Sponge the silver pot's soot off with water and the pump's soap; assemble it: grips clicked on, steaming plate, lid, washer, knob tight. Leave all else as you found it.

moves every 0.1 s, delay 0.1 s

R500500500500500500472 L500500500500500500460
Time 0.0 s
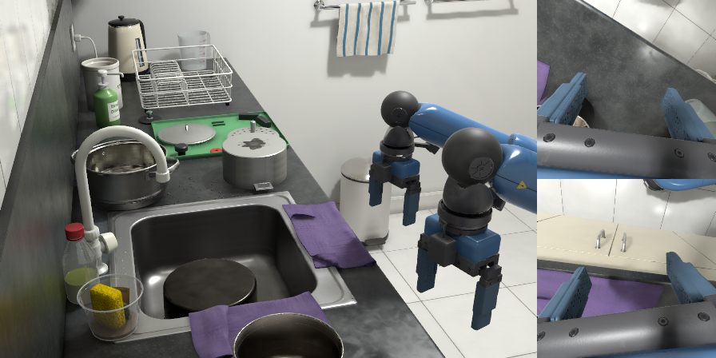C525 R563665554500600500553500415094e638625534 L562641440500600500553500415094e638607442

R498498495500499501500 L501499495501501502460
R493495487499498504500 L502498487501503505460
R487491473497496508500 L505498473502506510500
R480487459496494511500 L506497458503508516463
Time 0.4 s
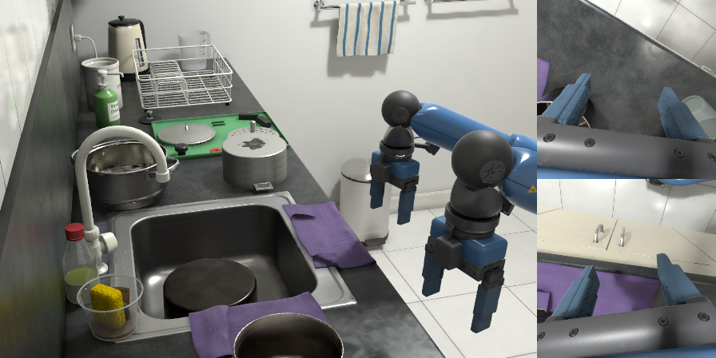C525 R560663550496600499555501416067e638625534 L562641436494600501550504413077e640608440

R475484449495493513500 L508496449502509520500
R473482445494493514500 L508495445499510522500
R472481443492493514500 L508494443496509523500
R472482443490493514500 L508493444494507523500
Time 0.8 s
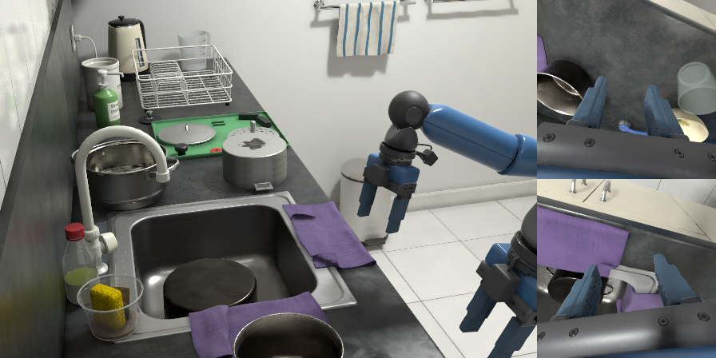C525 R549656527477597490562507422066e639625534 L565639413464593506533518407047e654615432

R472482444489493514500 L508493444491505522500
R472481443489493513500 L508493444488503522500
R472480442488493512500 L508494446486502520500
R473480442487494511500 L508494448485500518500
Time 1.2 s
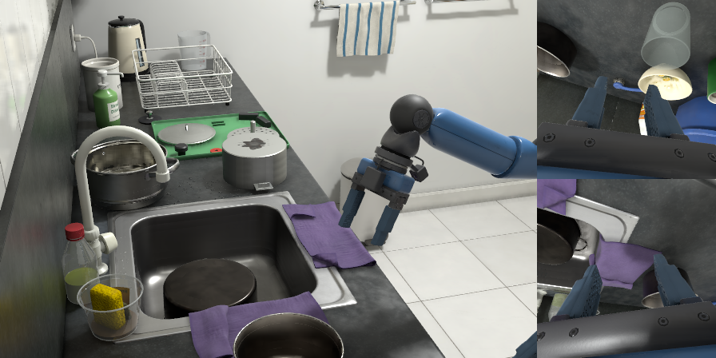C525 R537648502460588473569509428066e634625534 L569636388435576497520513403047e668620429

R473480442486494510500 L507495457487499514500
R473480442485493509500 L505496471491499510500
R474480444485494508500 L502498485495499505500
R476481448485495507500 L500499495498499502500
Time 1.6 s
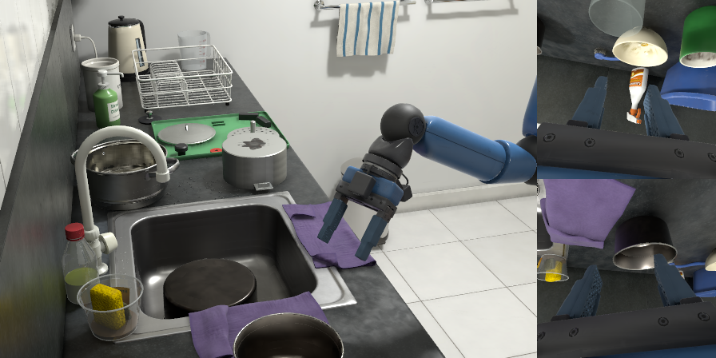C525 R525640476452573452575505433066e625624531 L572634371422561485520501402047e675622429

R481484457488495506500
R487488471492496504500
R493493484495498502500
R497497494
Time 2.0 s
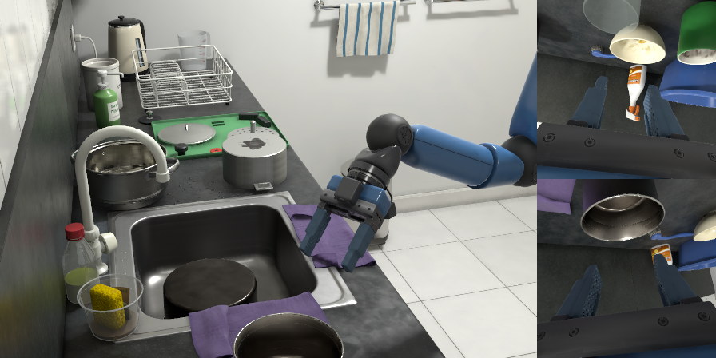C525 R517634460451561438578500438066e617622526 L571633371422560484520501402047e676622429

R499499500499500501500
hold
hold
R500500500 B501497498
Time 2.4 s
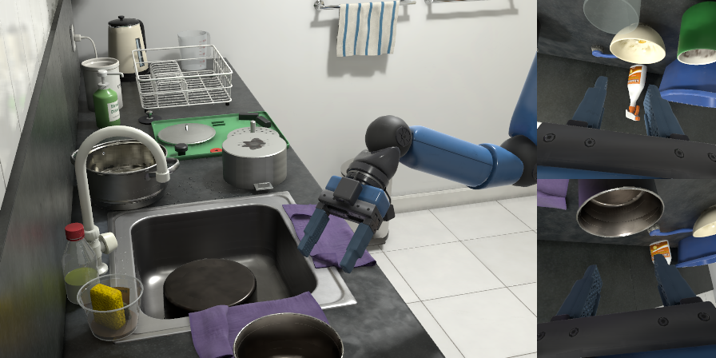C525 R517633459450560437578500438066e616622526 L571633371422560484520501402047e676622429

B503490494
B507480489
B510469484
L496500504499500499500 B513460479
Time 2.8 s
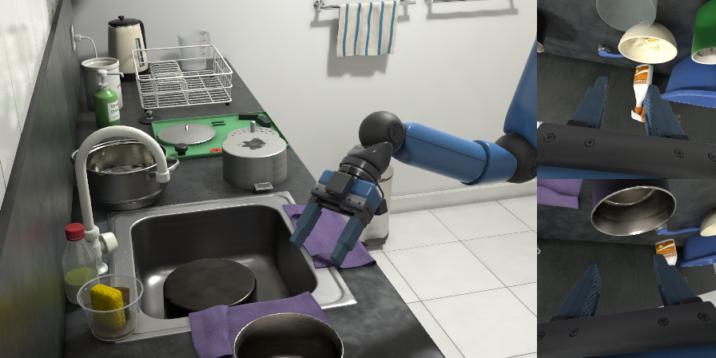C525 R512633466449560439577501436066e613622530 L565633377421560486518501402047e671622432

B515452475
B516446471
L499499502 B517442469
B518439467
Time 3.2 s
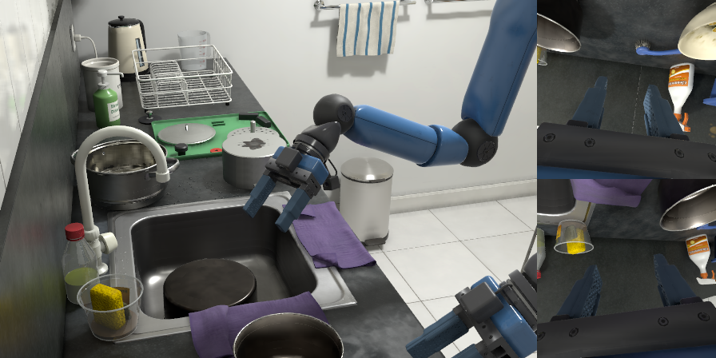C525 R492634497444560443571500430066e600622550 L536634403421560492510500400047e650622447

B519438466
B518438466
B518440468
B517444470
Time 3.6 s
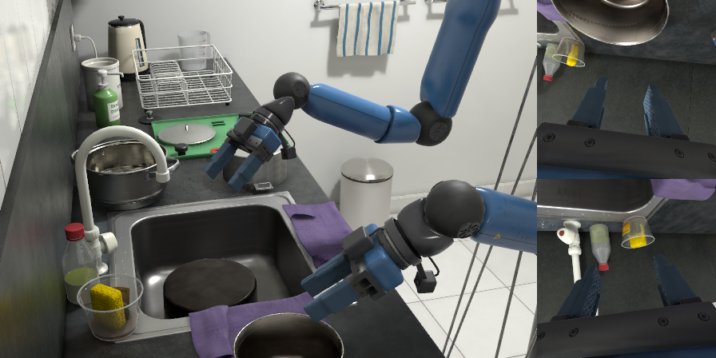C525 R471634536438560449564500423066e584622577 L506634438420560501499500400047e623622470

B516449472
B514456475
B511464480
B508473485
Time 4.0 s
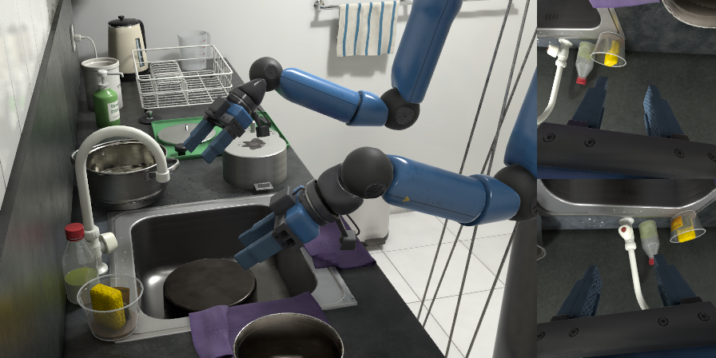C525 R457634570435560454557500418066e573622602 L484633469421561507491500400047e603622492

B506482490
B503492496
hold
hold
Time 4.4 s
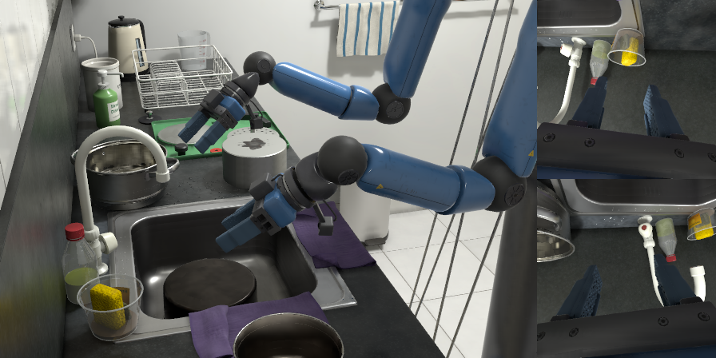C525 R454634580433560456555500417066e570622611 L478633479421561509489500401047e596622500

hold
hold
hold
hold
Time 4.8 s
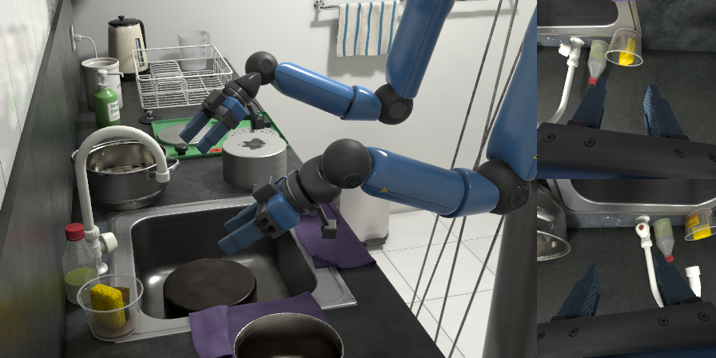C525 R455633578433560456555500417066e570622611 L479633477421560509489500401047e596622500

hold
hold
hold
hold
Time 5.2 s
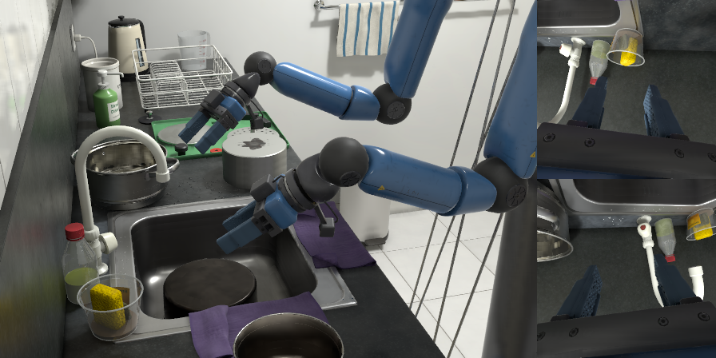C525 R454633579433560456555500417066e570622611 L479633478421560509489500401047e596622500

hold
L500499501
Re498505500 Le498505499
R500499500
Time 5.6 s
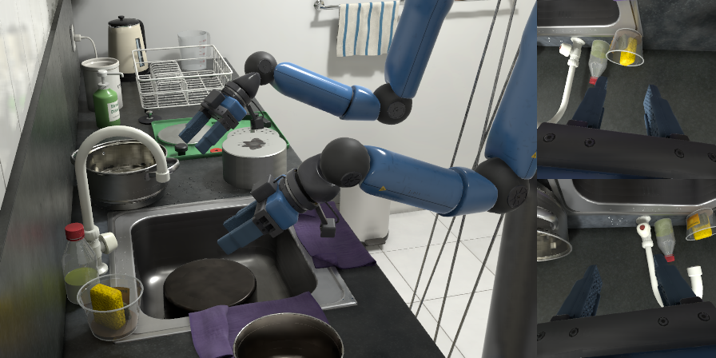C525 R455633579433560456555500417066e570622611 L479633478421560509489500401047e596622500

Re497509500 Le497508499
Re496510500 Le496510498
Re495512500 Le495512498
Re494512500 L500498500e495512498
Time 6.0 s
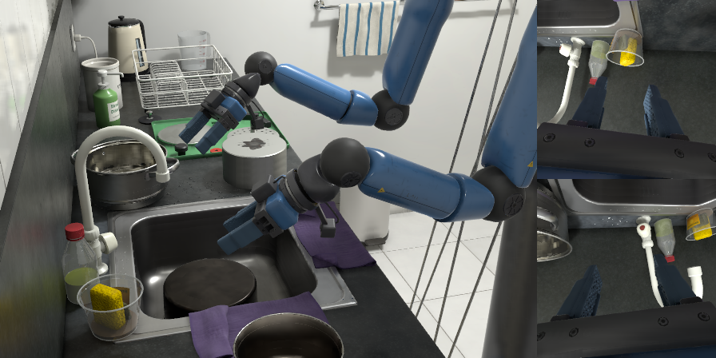C525 R455633578433560456555500417066e569626611 L479633478421560509489500401047e595626500

Re494514500 Le494514498
R500499501e493515499 Le493515497
Re492516499 Le492516497
Re491516499 Le492516497
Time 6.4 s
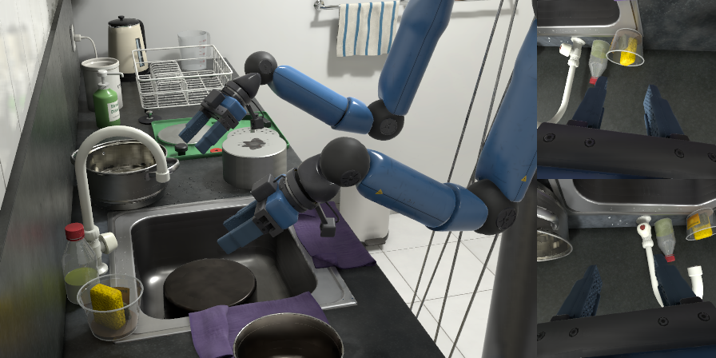C525 R455633579433560456555500417066e566632611 L479633478421560509489500401047e593632499

Re491516499 Le491516496
Re490516499 Le491516496
Re489516499 Le490516496
Re489516499 Le490516496
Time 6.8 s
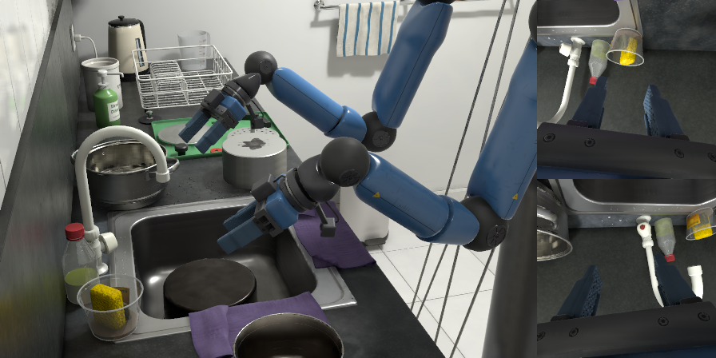C525 R455633579433560456555500417066e562639610 L479633477421560509489500401047e589639497

Re489516499 Le489516496
Re488516499 Le489515496
Re488515499 Le488515495
Re487515499 Le488515495
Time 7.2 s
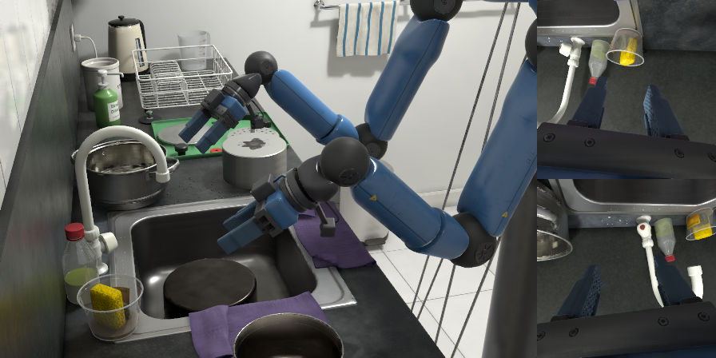C525 R455633579433560456555500417066e557647610 L479633478421560509489500401047e584646496

Re487515499 Le488515495
Re487514499 Le488514495
Re487513499 Le488513495
Re487513499 Le488513495
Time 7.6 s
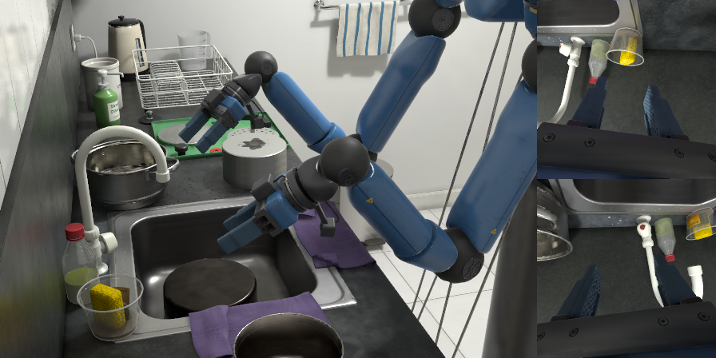C525 R455633579433560456555500417066e551653610 L479633478421560509489500401047e579653493

Re486513499 Le487512495
Re486513499 L500500500e487512495
R500500500e486512498 Le487512495
Re488510499 Le489510495
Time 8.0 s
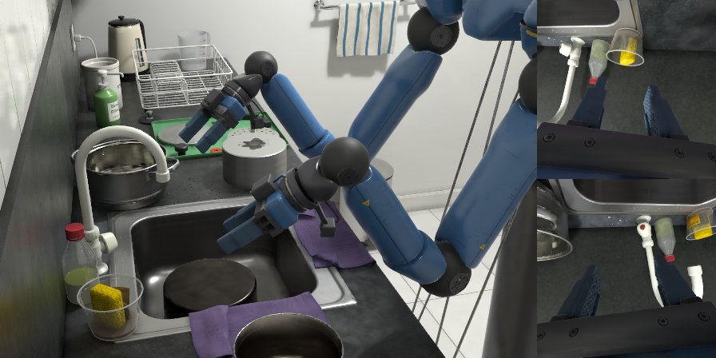C525 R455633579433560456555500417066e545659609 L479633478421560509489500401047e574659491

Re491507499 L500500500e491507497
Re493506499 Le493505497
Re495505499 Le495505498
hold
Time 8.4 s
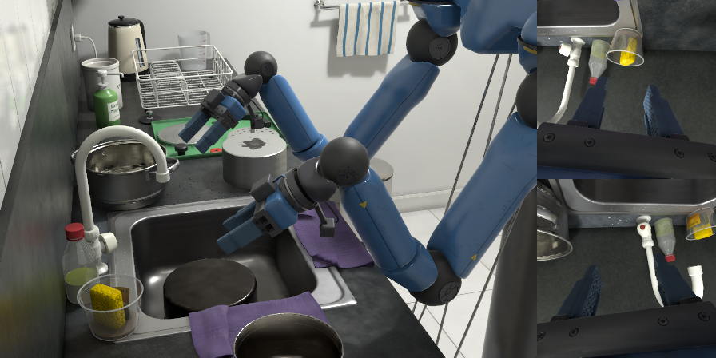C525 R455633579433560456555500417066e541662609 L479633478421560509489500401047e569662490

R500501500e497503500 L500500500e497503499
hold
hold
hold
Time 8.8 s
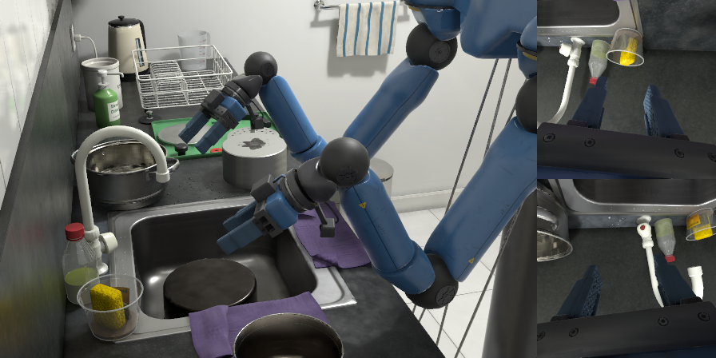C525 R455633579433560456555500417066e539664608 L479633478421560509489500401047e568663489

R501500500
hold
hold
L494503500500501500495
L486506501500503499500
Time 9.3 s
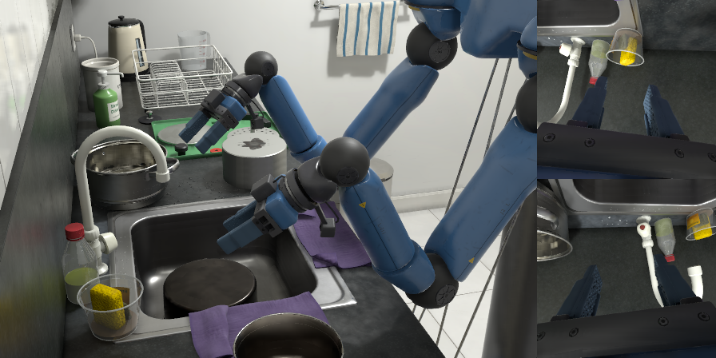C525 R455633579433560456555500417066e539664608 L479633478421560509489500401047e568663489

L475509502500506499500
L466512502499509499500
L461515502499510498500
L459515502499510498500
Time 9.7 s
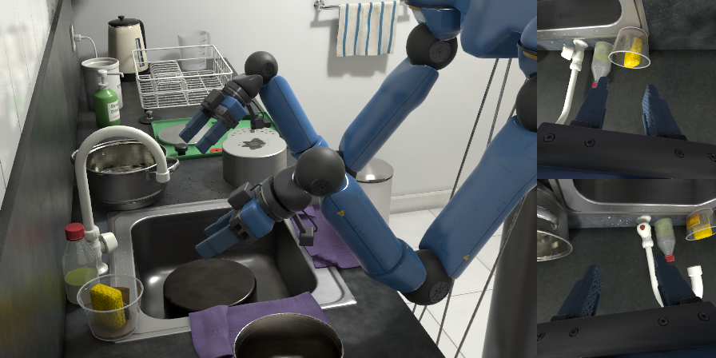C525 R455633579433560456555500417066e539664608 L468637478423562516480500402042e564660488

L458515502499510499500
L458515502500510499500
L459515501500510499500
L459515501499510499500
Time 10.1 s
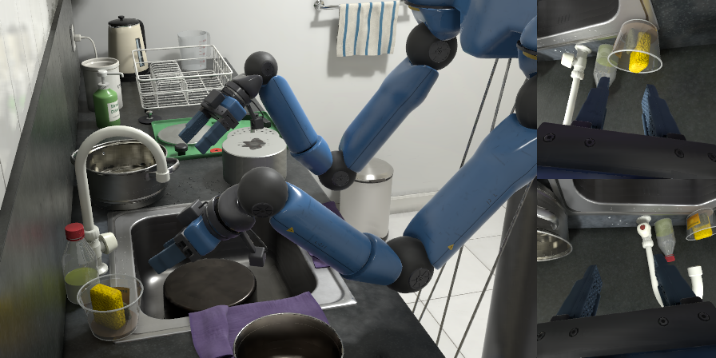C525 R455633579433560456555500417066e539664608 L450645479428564527465500406042e554651486

L460515502499510498500
L464513502499509498500
L473509501499507499500
L484505501499504500500
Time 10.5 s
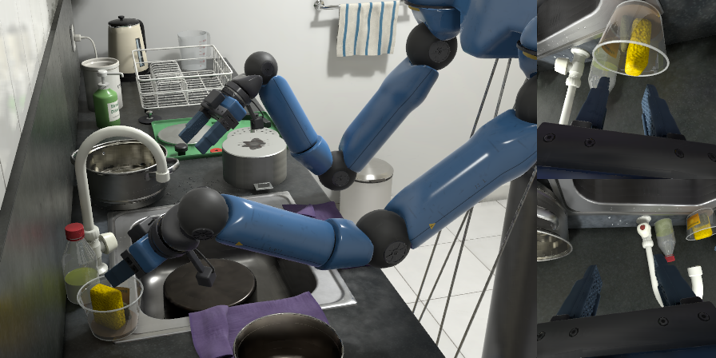C525 R455633579433560456555500417066e539664608 L432651480435567537451500413042e542636483

L493502500
hold
hold
hold
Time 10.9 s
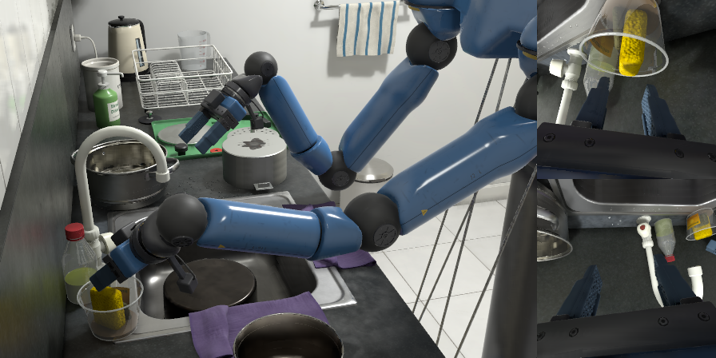C525 R455633579433560456555500417066e539664608 L428653481437567539447500415042e539630483

L498503501
L497508502500499500500
L495513503500498500500
L494518504500498500500
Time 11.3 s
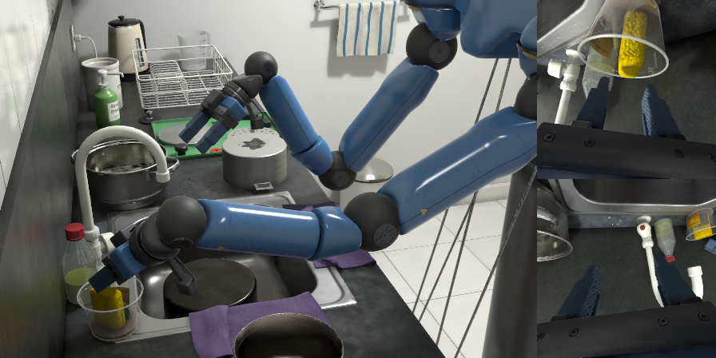C525 R455633579433560456555500417066e539664608 L427654481436567538448500415042e539630483

L493519505500497500500
L493519505500497500500
L495515503500498500500
L497508502500498500460
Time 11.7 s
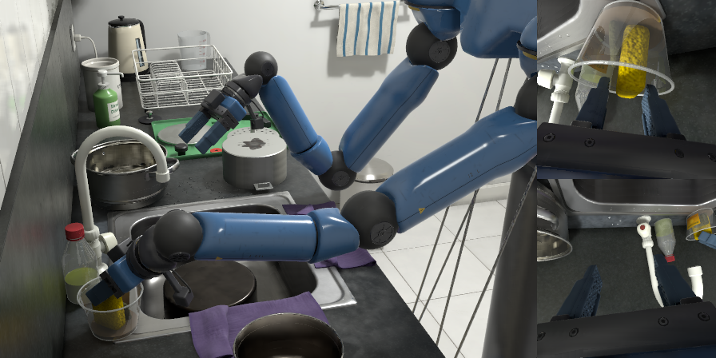C525 R455633579433560456555500417066e539664608 L424663483435567536451500413042e538629485

L499503501500499500460
L500501500500500500460
L500500500
L500500500500500500466
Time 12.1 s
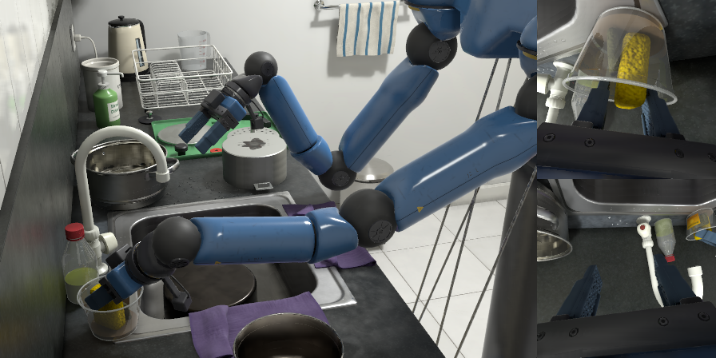C525 R455633579433560456555500417066e539664608 L423665483435567535453500412034e538629485

hold
R499500499 L500499500
R495504495499499500500 L500493500
R490509490497498500500 L500486500
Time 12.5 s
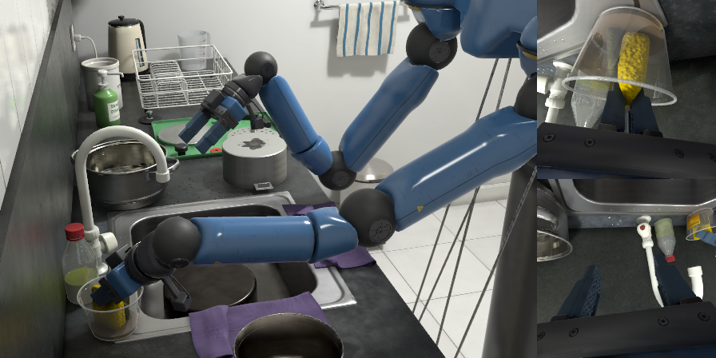C525 R454634579433560456555500417066e539664608 L423665483435567535453500412010e538629485

R482517482495497500500 L500475500
R475523474493496500500 L501465501
R471527470492495500500 L502462502
R470528469491494500500 L503464504502499499500
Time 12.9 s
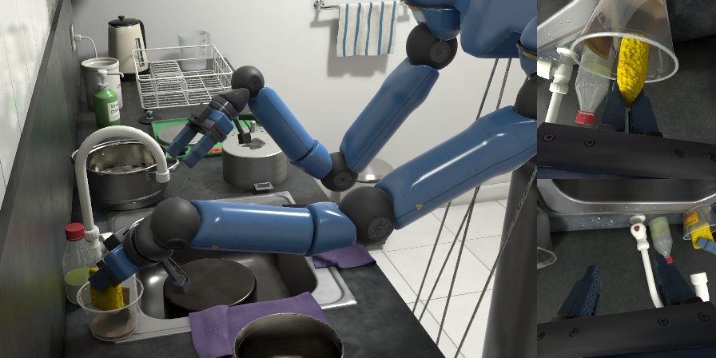C525 R446641571436557449559494419066e540664607 L423655483435567535453500412010e537628485

R469528469491494500500 L509474510506497495500
R468529469491495500500 L516486518510495492500
R468529468491495500500 L523497525514492489500
R470528468491495500500 L528504530517491486500
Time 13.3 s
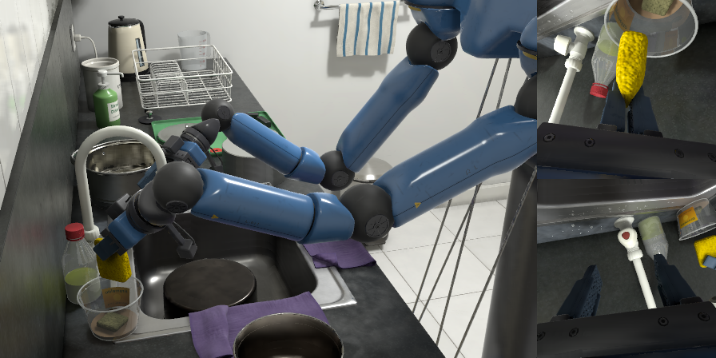C525 R432654557441550436566483426066e537662605 L427643488437568537458510410010e537628486

R472524471493495500500 L529507532519491485500
R475521474494496500500 L529509532519490486500
R481516477 L525513531518491486500
R486511481 L518519530517492486500
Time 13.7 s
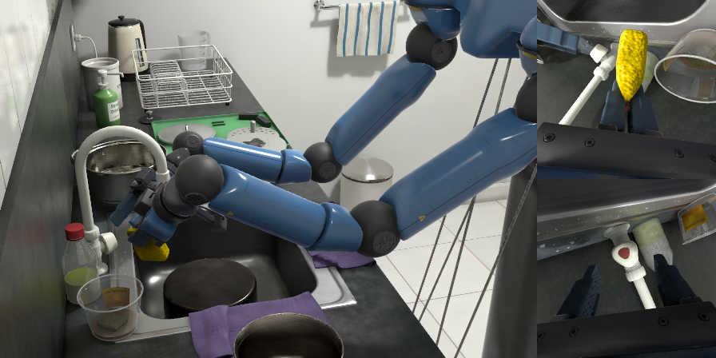C525 R420665544447542427571475434066e529654601 L440646501446569547477542412010e542639491

R488508484499500500500 L509528528515492488500
R489507485 L501537525513493490500
R492506489 L495542523513493490500
R495504493501500500460 L493543523512493490500
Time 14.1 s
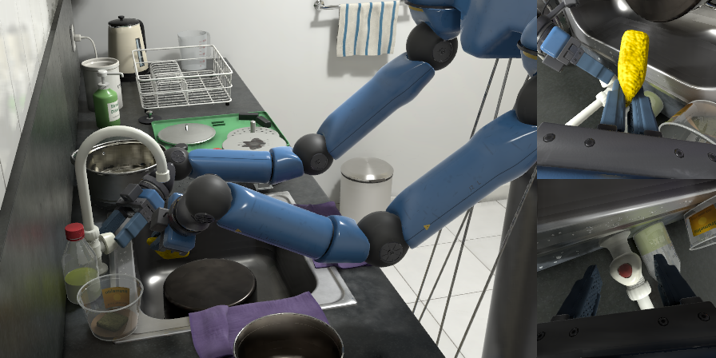C525 R414670536447541426571473435066e523647598 L444658514452567557497563423010e546645495

R498501497501500501460 L494541522511494491500
R500499499500500500460 L494537520510494492500
L496528515508495494500
R501499500500500500460 L498517509505497496500
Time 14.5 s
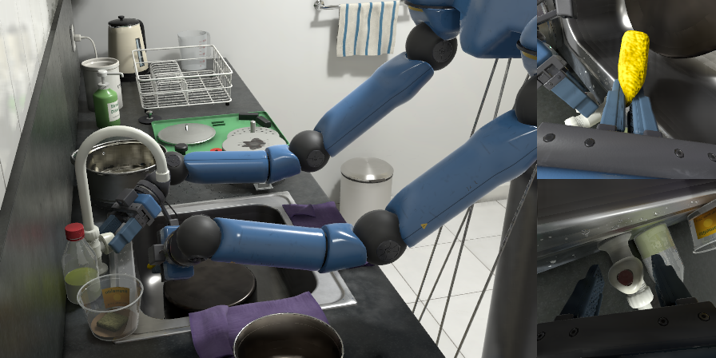C525 R412671534447541426571474435053e521645596 L441677523456563564514575436010e546645498

R500500501500500500460 L498508503
R500500501500500500490
R500500501500500500490 L501500500500500500500
R500500501500500500490
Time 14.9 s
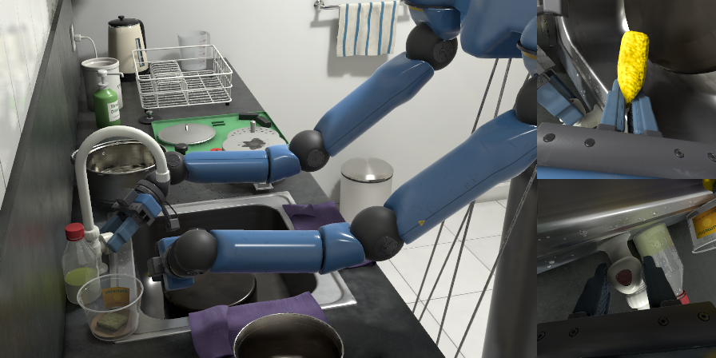C525 R412671534447541426571474435042e521645596 L440682526457562566519577440010e545644498

hold
L500499500
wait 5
L499499501
hold
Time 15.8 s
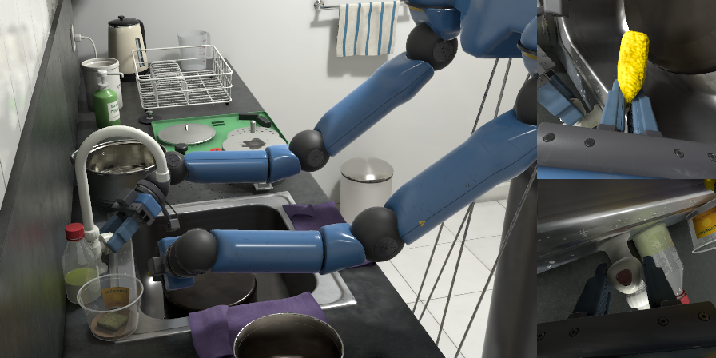C525 R412671534447541426571474435042e521645596 L440681526457562566519577440010e545644498

L500500501
hold
hold
R500500501501500502500
R500500501503500504500
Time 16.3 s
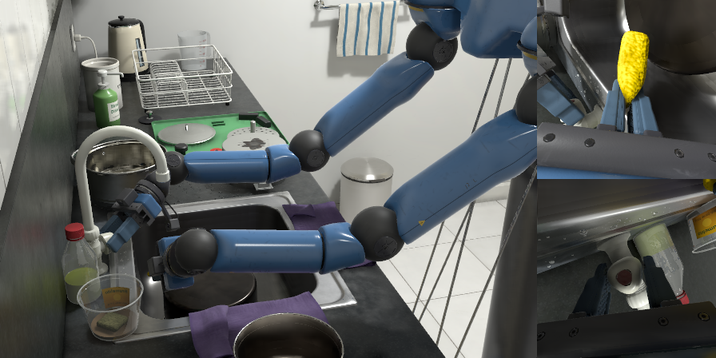C525 R412671534447541426571474435042e521645596 L440681526457562566519577440010e545644498

R500500501506500507500
R500500501508500509500
R500500501509500510500
R500500501509500510500
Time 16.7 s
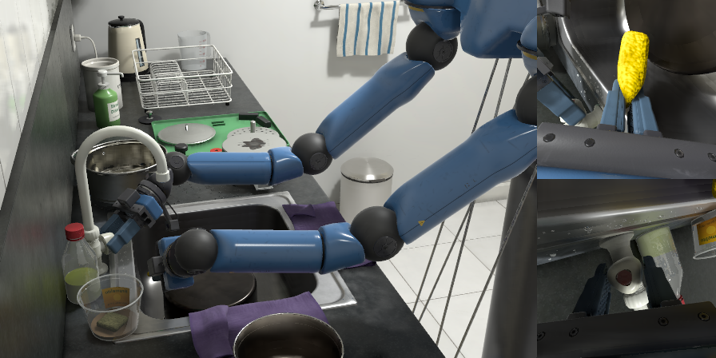C525 R412671534443542429573485433042e523647596 L440681526457562566519577440010e545644498

R500500501507500508500
R500499501504500505500
hold
R500499501501500501500
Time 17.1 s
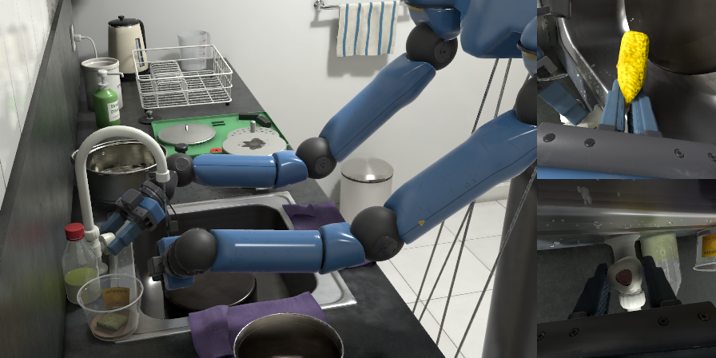C525 R412671535439542433574500432042e525649595 L440681526457562566519577440010e545644498

hold
hold
hold
hold
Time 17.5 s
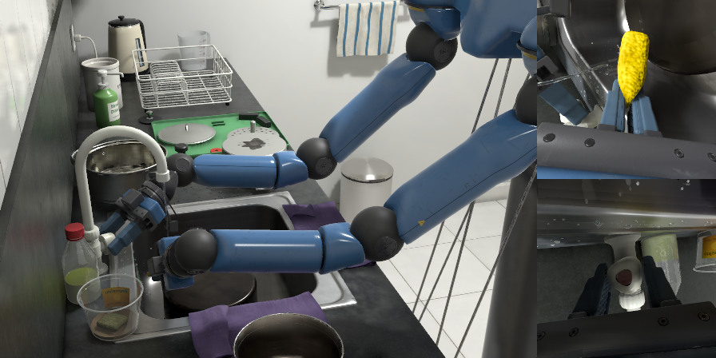C525 R412671535438542434574501432042e525650595 L440681526457562566519577440010e545644498

hold
hold
hold
hold
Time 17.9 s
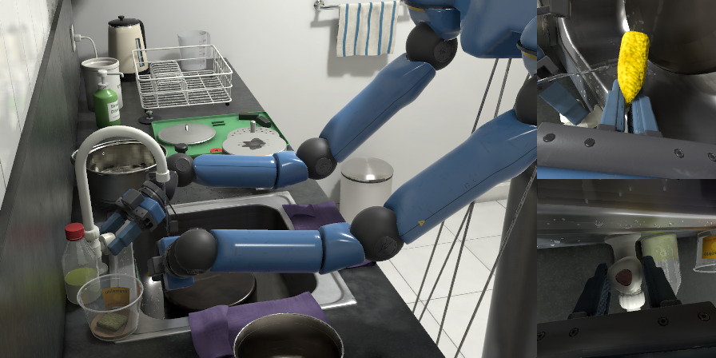C525 R412671535438542434574501432042e525650595 L440681526457562566519577440010e545644498

R500499501498500498500
R500499501496500496500
R500499501493500492500
R501500500490500489500
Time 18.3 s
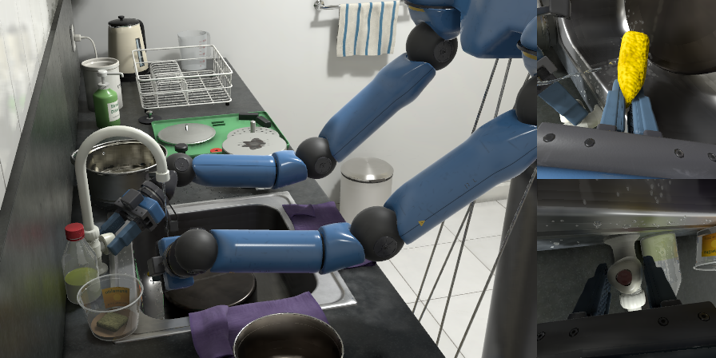C525 R412671534439542433574498432042e525649595 L440681526457562566519577440010e545644498

R501499500489500487500
R501499501489500488500
R500500501491500491500
R500500501494500494524
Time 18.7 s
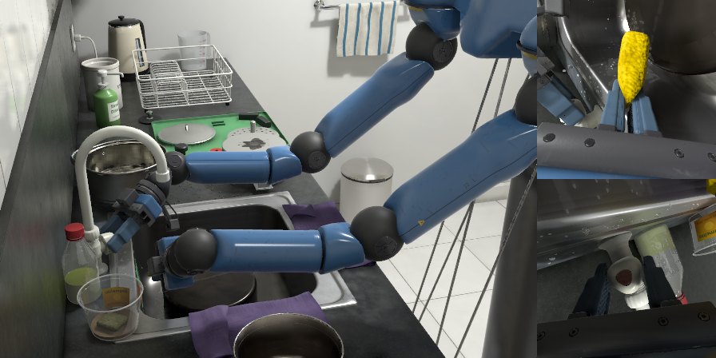C525 R412671534446541426571475434042e522646596 L440681526457562566519577440010e545644498

R500500501496500495500
hold
hold
hold
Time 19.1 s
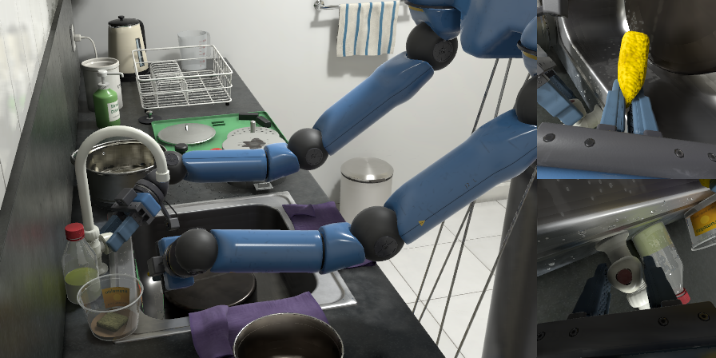C525 R412671534449541424571470436043e521644597 L440681526457562566519577440010e545644498

hold
R501499500 L501498500
R504497504 L505493500501498500500
R508494510 L510487501502495501500
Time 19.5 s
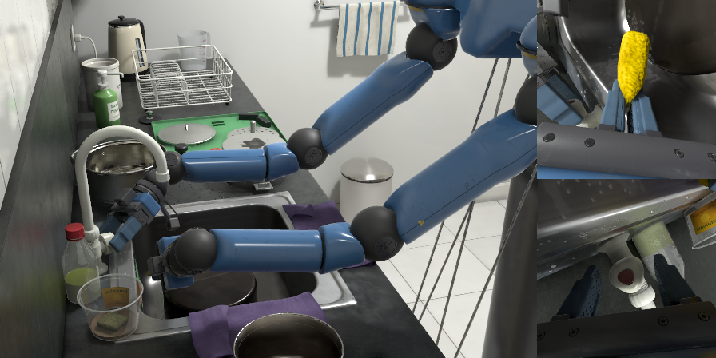C525 R412671535449540424570468436066e520644597 L440681526457562566519577440010e545644498

R513489518 L518478502502492502500
R518484525501500501460 L524470502503489502500
R522479528503499502460 L529465500504488502500
R524474529506498502460 L530462497505487502500
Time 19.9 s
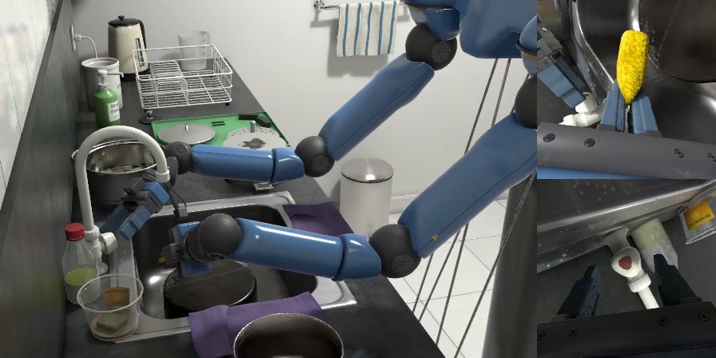C525 R418667542449541424570468436066e526652601 L447672526448559562524580445010e555656500

R526471529509498503500 L530463488506486502500
R527469529511500503500 L528466479506486503500
R527468527511502503460 L527469472507486503500
R527467527511504503463 L527469468507486503500
